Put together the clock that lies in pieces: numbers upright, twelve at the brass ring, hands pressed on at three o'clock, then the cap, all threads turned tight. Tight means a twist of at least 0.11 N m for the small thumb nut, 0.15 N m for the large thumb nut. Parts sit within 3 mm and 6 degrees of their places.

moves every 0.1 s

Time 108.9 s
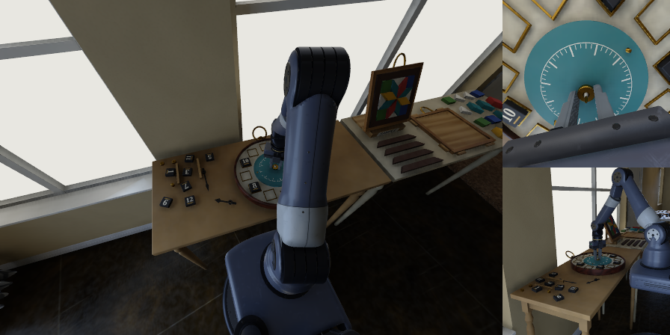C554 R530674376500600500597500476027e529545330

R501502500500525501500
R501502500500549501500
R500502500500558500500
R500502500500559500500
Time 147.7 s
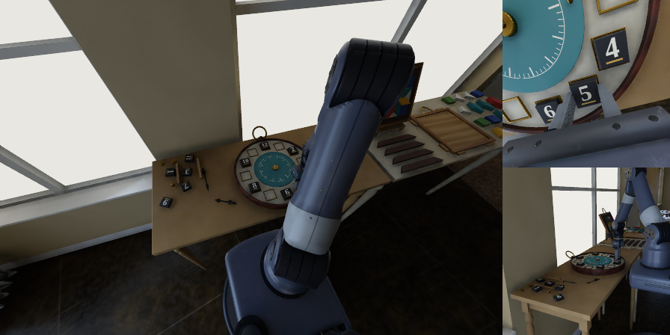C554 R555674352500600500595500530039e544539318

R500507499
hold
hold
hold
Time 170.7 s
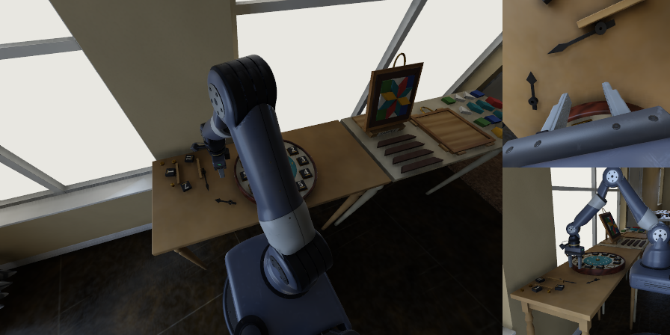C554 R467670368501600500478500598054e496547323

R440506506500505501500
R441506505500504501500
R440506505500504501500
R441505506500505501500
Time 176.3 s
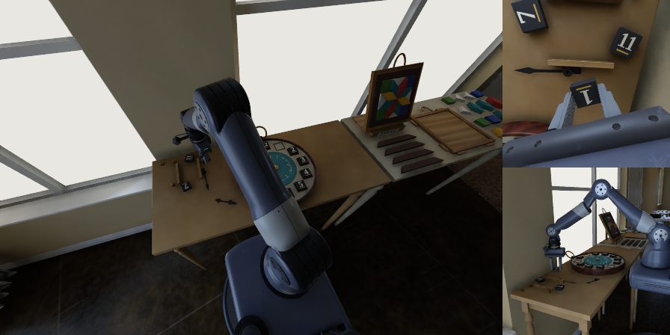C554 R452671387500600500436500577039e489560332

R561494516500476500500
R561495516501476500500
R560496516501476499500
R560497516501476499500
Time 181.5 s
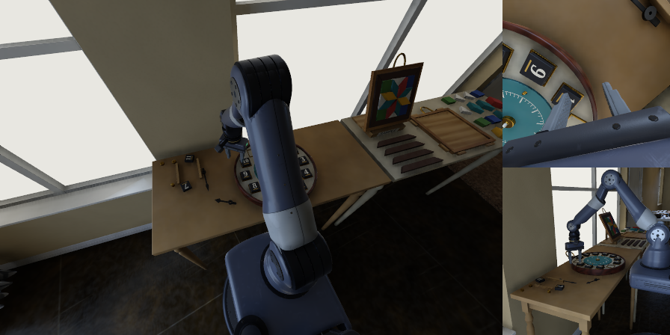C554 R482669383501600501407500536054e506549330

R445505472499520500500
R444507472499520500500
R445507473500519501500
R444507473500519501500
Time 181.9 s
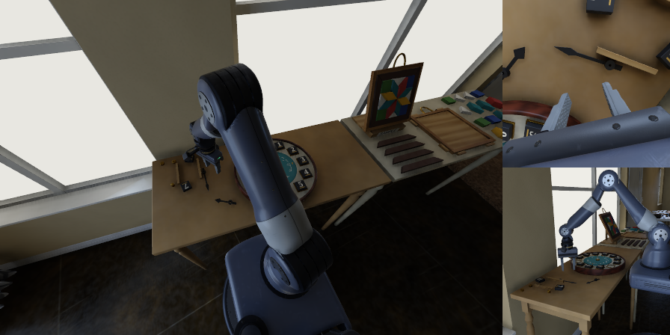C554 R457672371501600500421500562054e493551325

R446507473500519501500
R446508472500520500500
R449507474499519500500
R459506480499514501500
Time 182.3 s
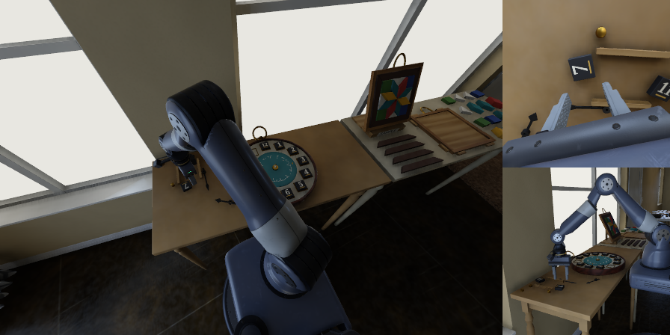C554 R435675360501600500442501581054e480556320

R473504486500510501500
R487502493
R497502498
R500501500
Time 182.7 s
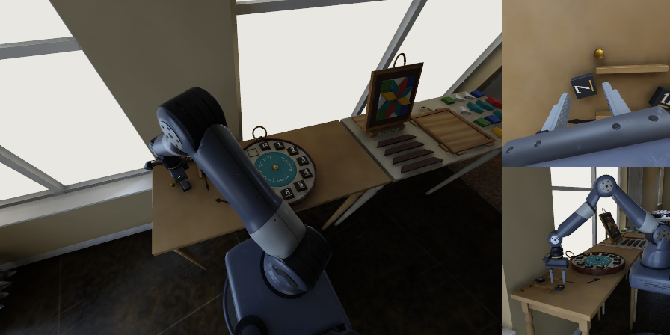C554 R429675357501600500447500585054e475558318

hold
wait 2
R502501500
hold
hold
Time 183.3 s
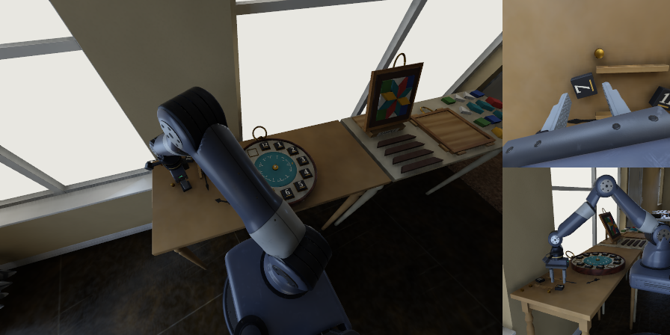C554 R430675357500600500447500585054e476558318

hold
R502504500
R503508500
R503512499
R502514499
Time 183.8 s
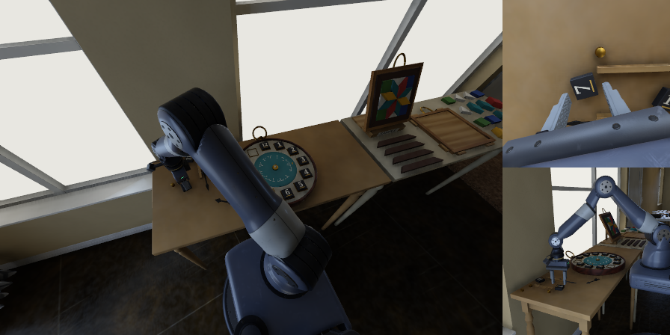C554 R430678357500600500447500585054e475559319

R501513500
R501511500
R501507500
hold
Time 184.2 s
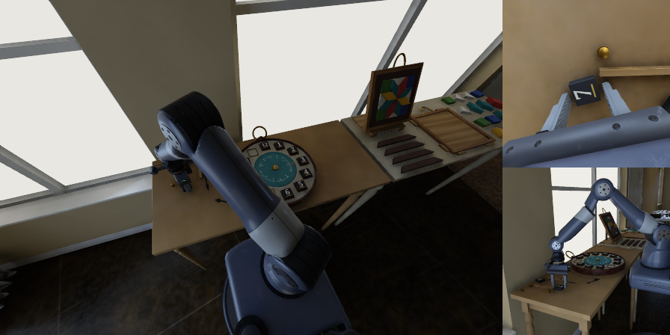C554 R431683357500600500447500585054e474562320

hold
R501500499500499500460
R501500499500499500460
R500501500500500500460
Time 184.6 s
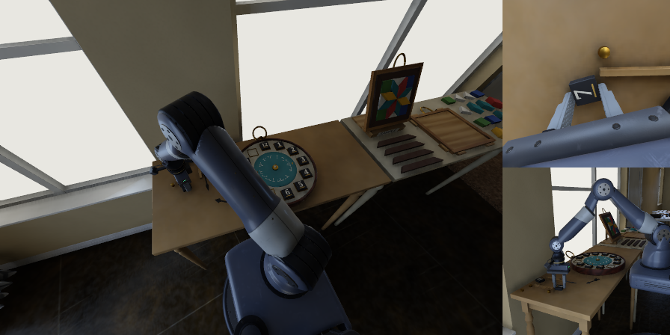C554 R431683357500600500446500584040e474562320

R500501500500500500460
hold
hold
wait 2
R501494500
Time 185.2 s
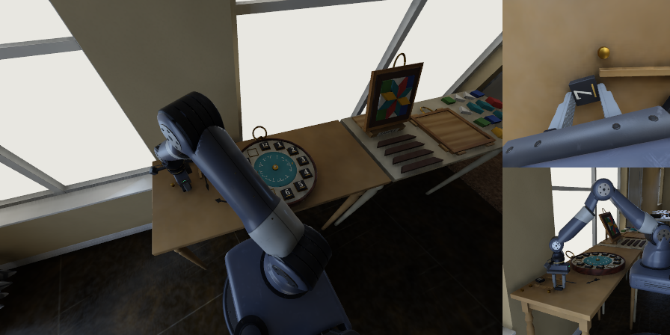C554 R431683357501600500446500584039e474562320

R503486499500498500500
R512481498500490500500
R524481496500479500500
R538484494500466500500
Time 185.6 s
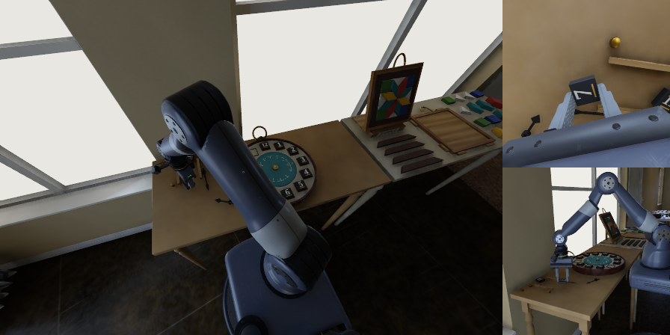C554 R438674356500600500428500569039e479555317

R548490492500458500500
R552493492500454500500
R553494491500452500500
R553494491500452500500
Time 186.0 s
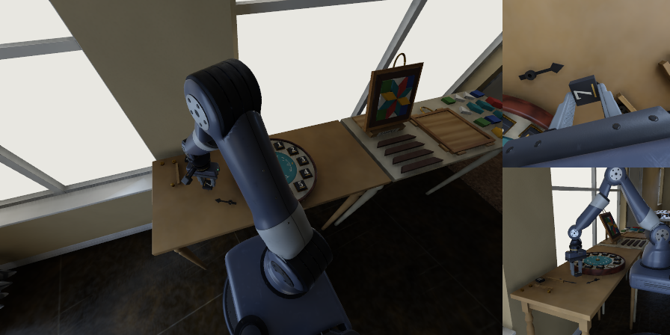C554 R460671352500600500400500507039e491545315

R554494491500452500500
R553494492501451499500
R553495492501452499500
R554496491500452499500
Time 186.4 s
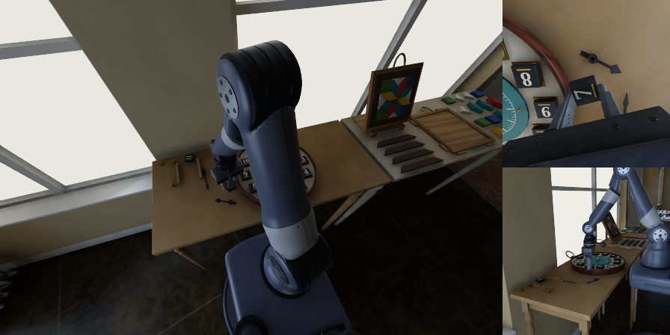C554 R484668348500600500421500438039e504538311

R553498491500451499500
R552499492501452500500
R552501492500452500500
R552503492500453499500
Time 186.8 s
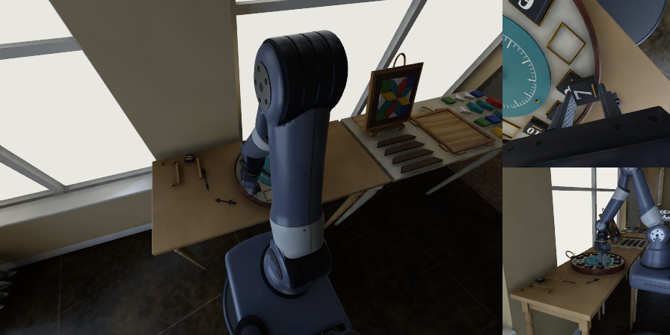C554 R506668344499600500482499402039e516533309

R550506492501455499500
R539506494501464499500
R527506496500475499500
R514504498500487499500
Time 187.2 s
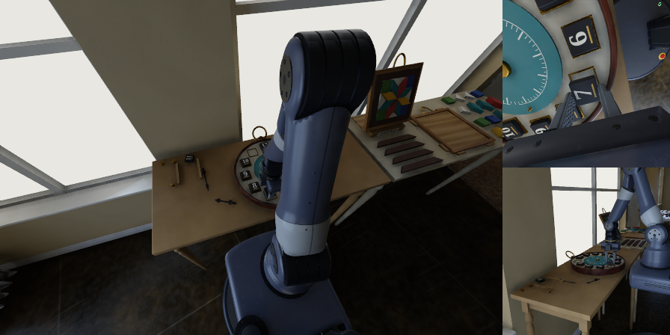C554 R521670341499600500528500404039e524533310

hold
hold
hold
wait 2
R500502500
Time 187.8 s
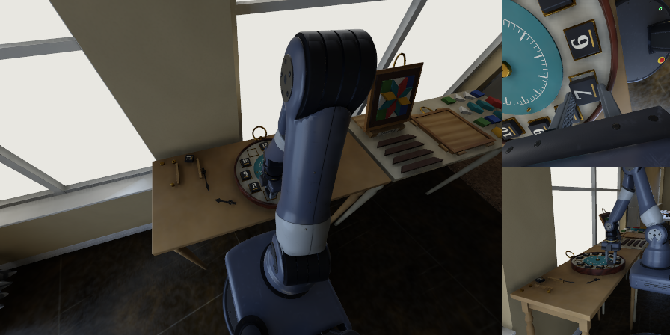C554 R521670341500600500529500404039e525533310

hold
R499501500
hold
hold
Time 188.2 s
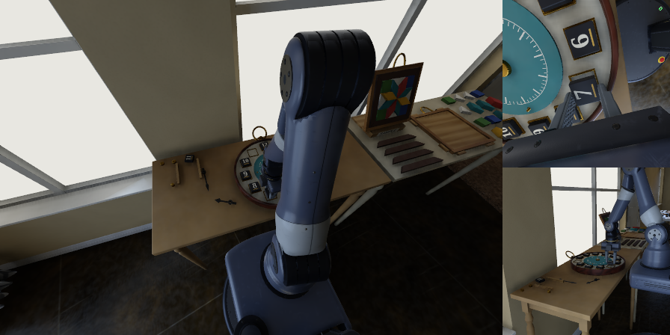C554 R521670341500600500529500404039e525533310

R501504500
R500508500500499500500
R500510500
R500510500
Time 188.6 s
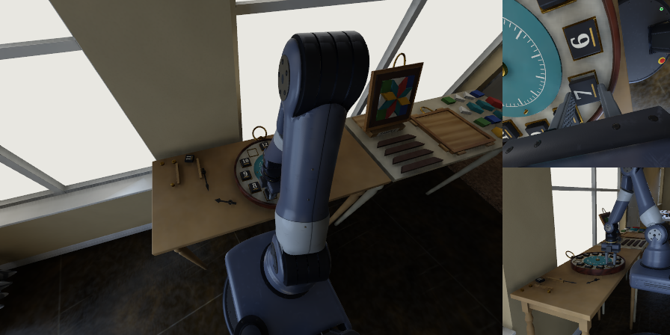C554 R521672341500600500530500405039e524535313

R500509500
R500507500
hold
hold
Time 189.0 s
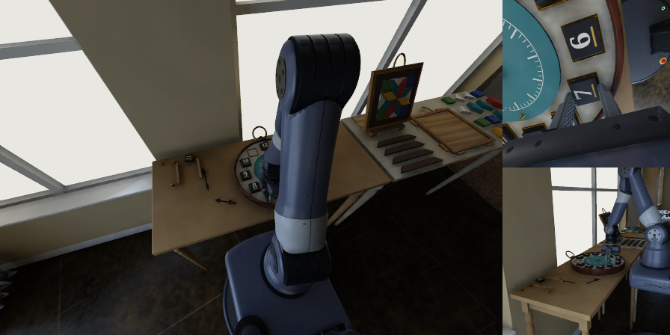C554 R521675341500600500530500405039e524536316

hold
R500501500500500500510
hold
hold
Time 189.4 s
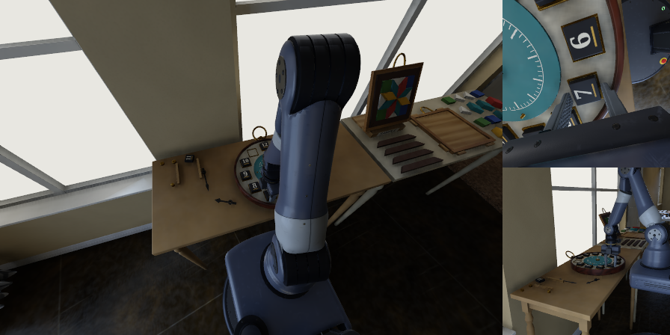C554 R521675342500600500530500405049e524536316

hold
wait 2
R500496500
R498490501
R488487507500501500500
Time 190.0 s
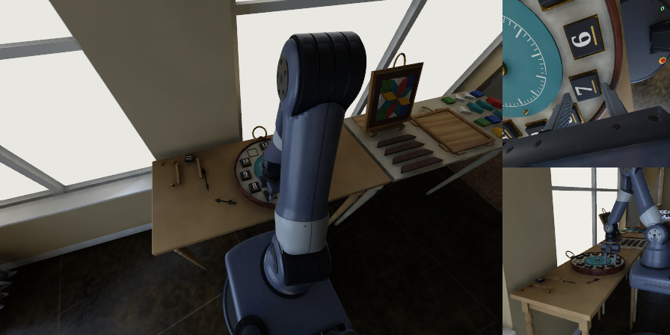C554 R520672342500600500530500405049e524535313

R475488514500502500500
R461493522500504500500
R450498529500505501505
R445501531500505501500
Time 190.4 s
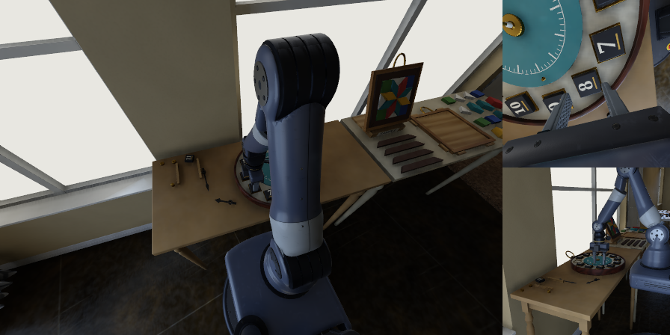C554 R502669353500600500524500403054e516536313

R445501531500505500500
R445502531500506500500
R444503532500506501500
R445504531500505501500
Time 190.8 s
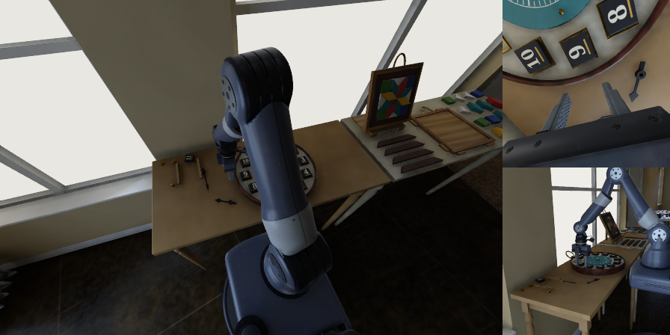C554 R478669367501600500516500401054e504543320

R445505531500505501500
R445506531500506501500
R446507531500506501500
R447508531500505501500
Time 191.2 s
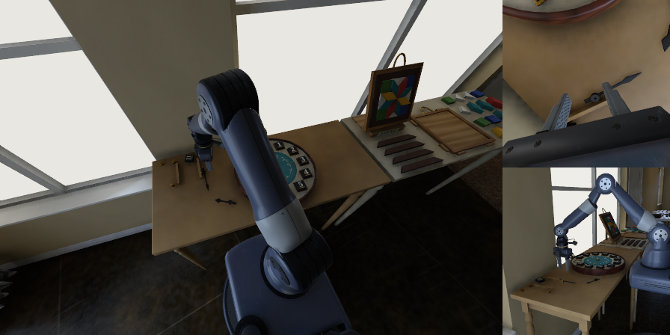C554 R457671379500600500508500400054e491555328

R445508532500505501500
R447507531501505501500
R450507529501505500500
R461506522500504500500
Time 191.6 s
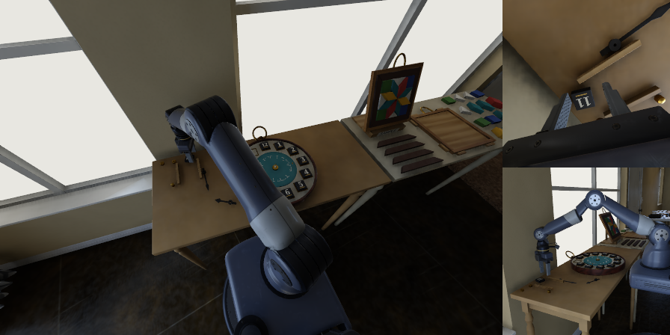C554 R433674392501600500500500400054e479573335

R473504516500503501500
R487502509
hold
hold
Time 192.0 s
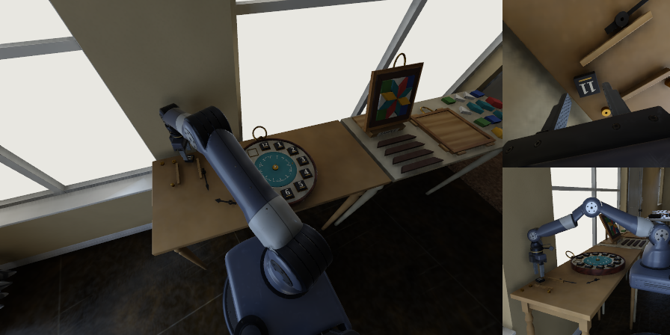C554 R426675397500600500498500400054e475582337

R501500500
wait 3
R501500499
hold
hold
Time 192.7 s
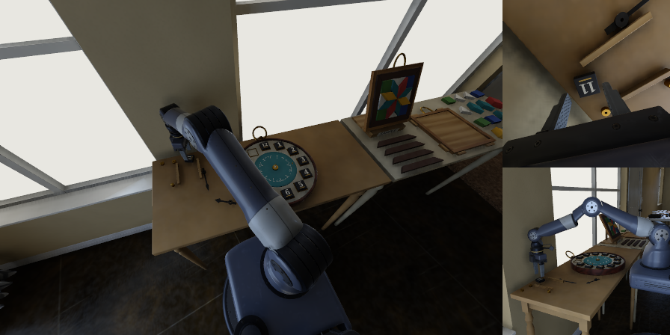C554 R426675396500600500498500400054e475581337

hold
R501505499
R501510499
R501514499
R500515499
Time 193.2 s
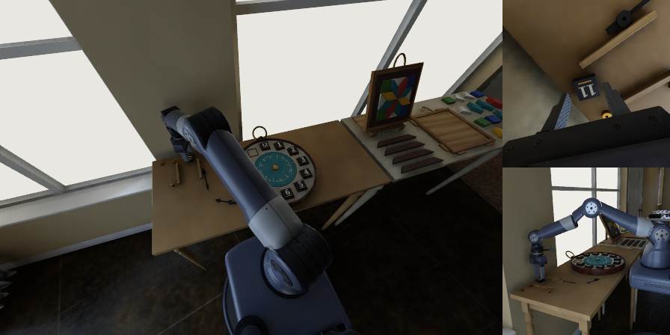C554 R426679396500600500498500400054e475583338

R500513499
R501509499
R501505499
R501503500
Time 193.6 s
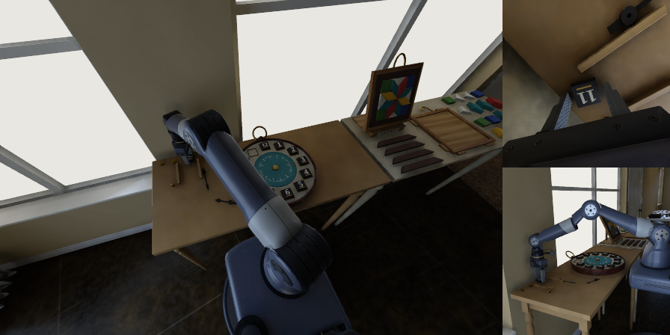C554 R426683396500600500498500400054e474585338

hold
R501501500500500500460
R500500499500500500460
R500500499500500500460
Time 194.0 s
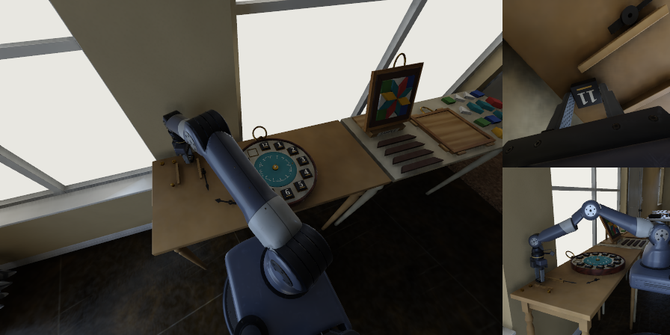C554 R426683396500600500498500400040e474585338

R500500500500500500460
hold
hold
hold
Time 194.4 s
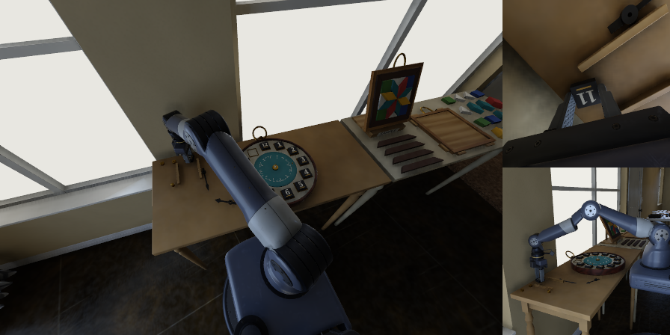C554 R426683396500600500498500400039e474585338

R502493499
R504486499500501500500
R515480498500506500500
R529480497500513500500
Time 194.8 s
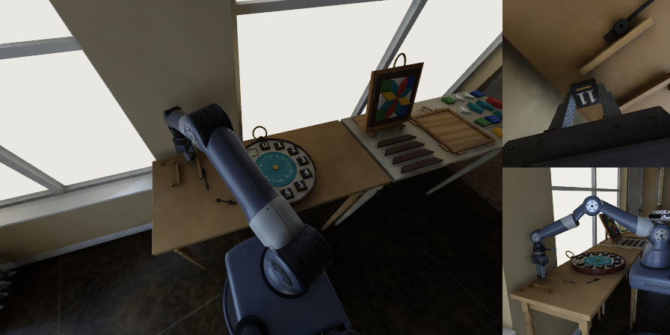C554 R431676396500600500491500400039e476580337

R544484498500519500500
R555490499500524500500
R559492502500527500500
R561492504500528499500
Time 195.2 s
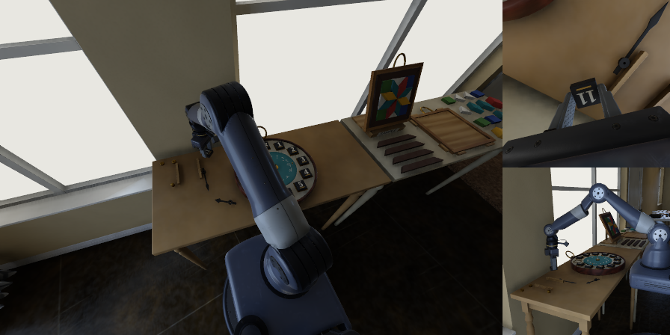C554 R454671396499600501455500411039e488565336

R561493505499528499500
R560493504499528500500
R560495505500528500500
R561497505500528499500
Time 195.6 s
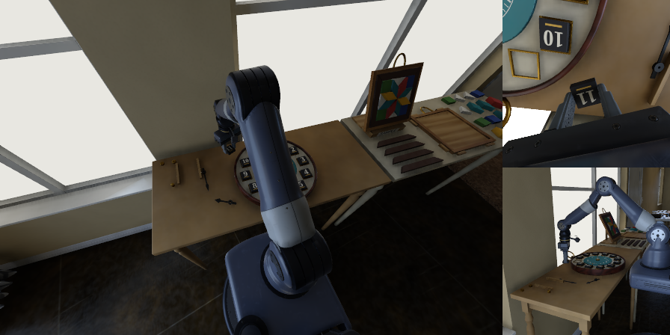C554 R481669398499600500422500437039e503557337

R560500505500527499500
R556503504500525499500
R543505503500520500500
R529505502500513500500
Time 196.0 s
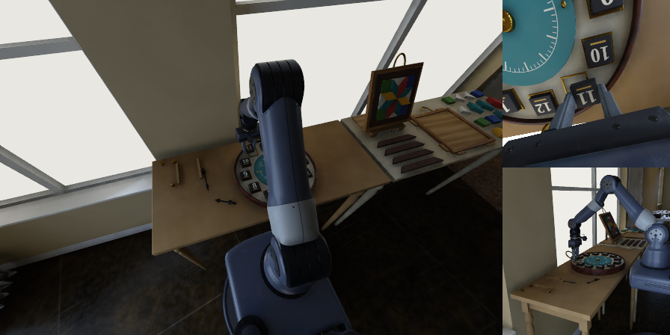C554 R500670399500600500407500465039e514554338

R515503501500506499500
R505501500500502499500
hold
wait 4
R500502500
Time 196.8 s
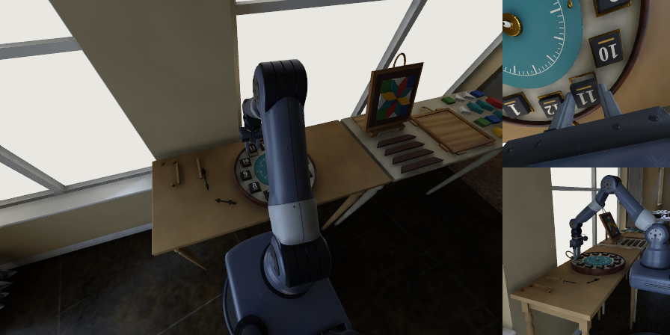C554 R504670400500600500405501470039e516554338

hold
hold
R500500499
hold
R500502500
